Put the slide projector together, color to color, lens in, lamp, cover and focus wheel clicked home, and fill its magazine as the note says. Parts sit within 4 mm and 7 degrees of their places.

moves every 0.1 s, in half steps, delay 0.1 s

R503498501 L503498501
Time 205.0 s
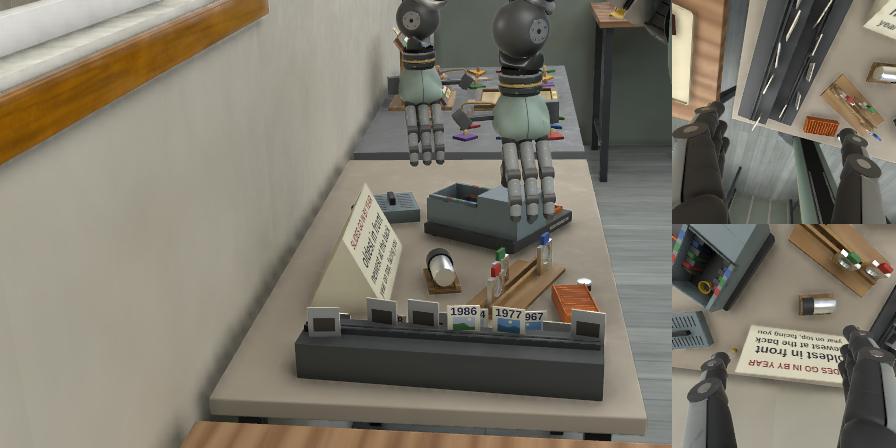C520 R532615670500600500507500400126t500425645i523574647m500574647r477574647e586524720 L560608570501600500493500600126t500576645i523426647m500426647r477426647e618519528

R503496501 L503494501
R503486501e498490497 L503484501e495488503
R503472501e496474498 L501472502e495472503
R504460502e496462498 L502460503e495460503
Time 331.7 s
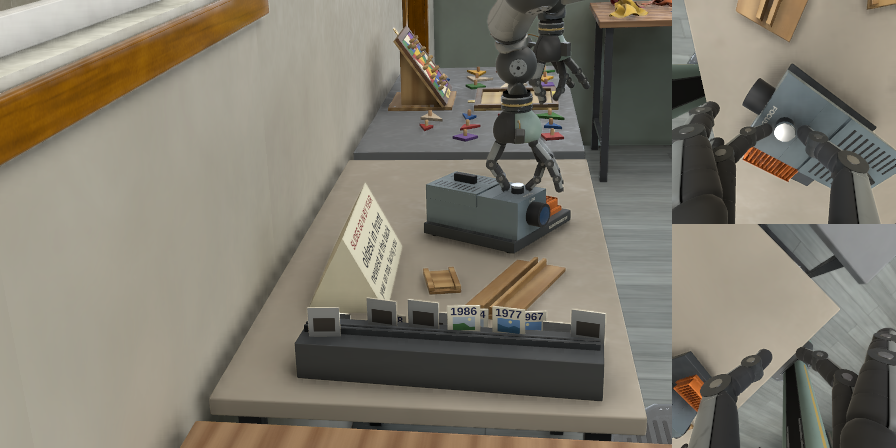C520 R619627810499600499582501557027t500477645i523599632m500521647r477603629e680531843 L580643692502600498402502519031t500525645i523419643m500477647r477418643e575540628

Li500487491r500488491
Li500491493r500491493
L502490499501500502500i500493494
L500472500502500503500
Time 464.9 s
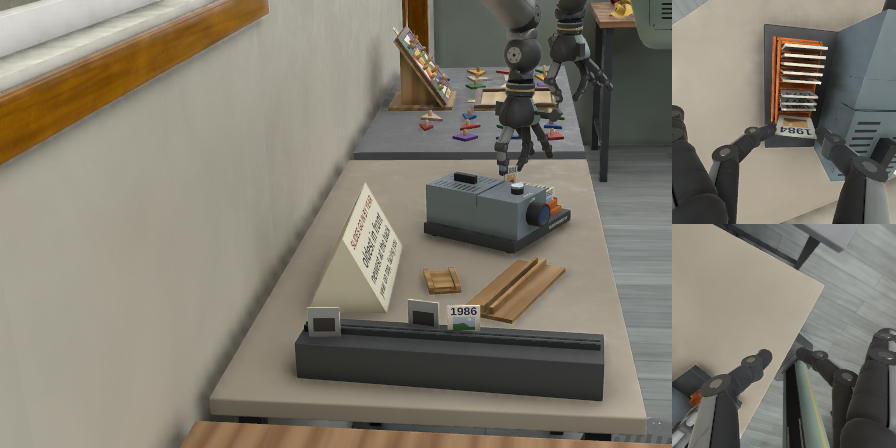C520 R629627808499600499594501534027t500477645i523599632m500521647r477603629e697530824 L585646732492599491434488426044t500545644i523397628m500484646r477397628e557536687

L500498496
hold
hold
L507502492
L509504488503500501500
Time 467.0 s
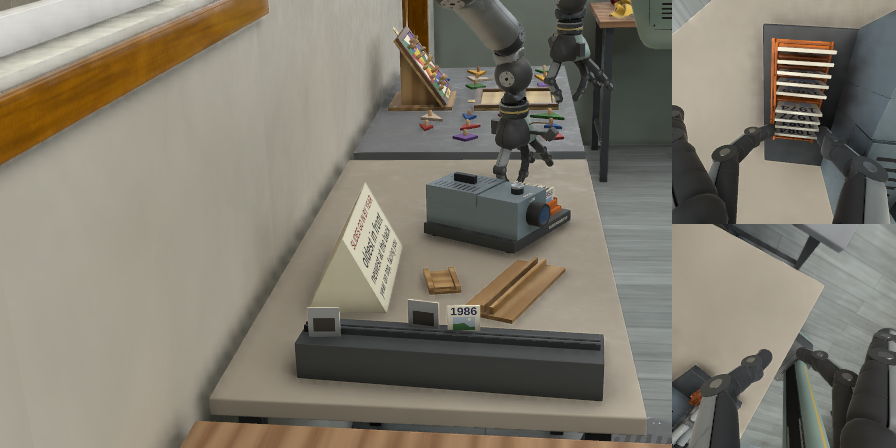C520 R629627808499600499594501534027t500477645i523599632m500521647r477603629e697530824 L585654729504600506434506425044t500545644i523397628m500484646r477397628e549542673

Lt500514498m500496499
Lt500507499m500494500
Lt500500501m500496501
Lt500496502m500498501
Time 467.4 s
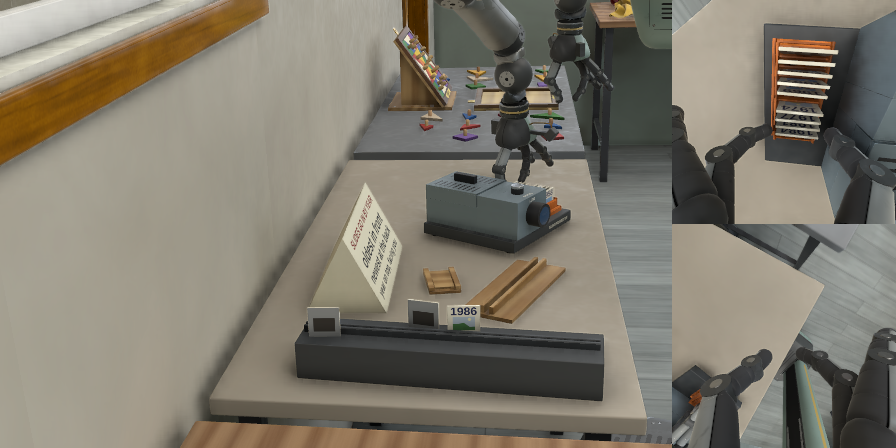C520 R629627808499600499594501534027t500477645i523599632m500521647r477603629e697530824 L585654729504600506434506425061t500556643i523397628m500478645r477397628e549542674

Lt500493503
Lt500493502
Lt500497500
hold
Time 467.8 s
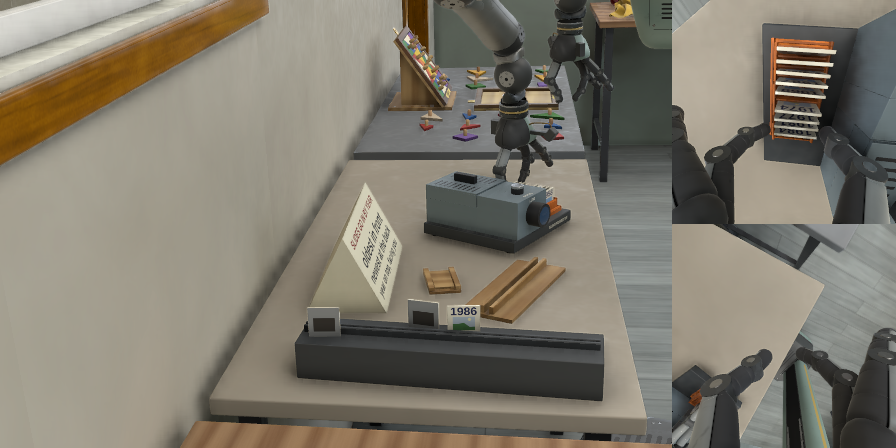C520 R629627808499600499594501534027t500477645i523599632m500521647r477603629e697530824 L585654729503600505434506425056t500550646i523397628m500477646r477397628e549542673

Lt500501499
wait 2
L501492497
L501484497
L501466497e497472502
L501448495
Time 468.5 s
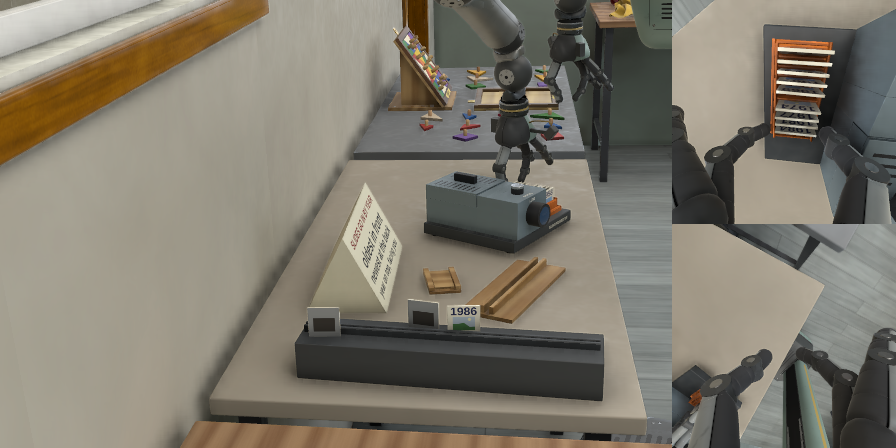C520 R629627808499600499594501534027t500477645i523599632m500521647r477603629e697530824 L585653729503600506434506425057t500551645i523397628m500477646r477397628e548541673

L497436483500502500500
L493434467499506498500
L486444443500508500500
L480456421500512500500
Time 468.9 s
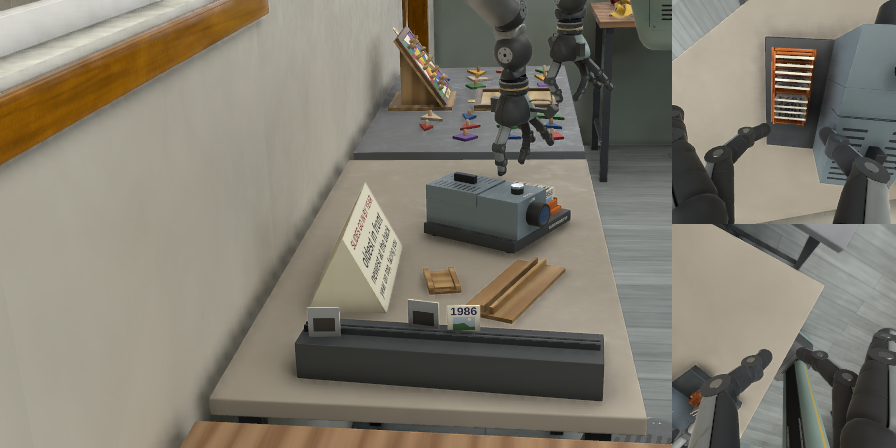C520 R630627808499600499594501534027t500477645i523599632m500521647r477603629e697531824 L584640726504600505432507427057t500551645i523397628m500477646r477397628e545532669

L477474403500516500500e474468418
L471490388498518501500e475476404
L468500380497518499500e480484392
L469504377499518498500e487490381
